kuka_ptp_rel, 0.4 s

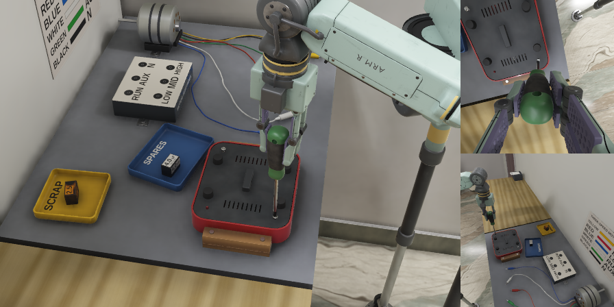R joints -96 112 57 119 54 105 87, 522 161 223, 1 0 -100, -86 51 0, 31. Torso joints 585. Base. Camera 659 885 886, -6 -73 -68, -100 8 0

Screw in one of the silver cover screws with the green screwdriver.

PTP_REL {A1 0.16, A2 -0.32, A3 0.07, A4 -0.18, A5 0.07, A6 0.52, A7 -45.77}
GRIP(0.7)
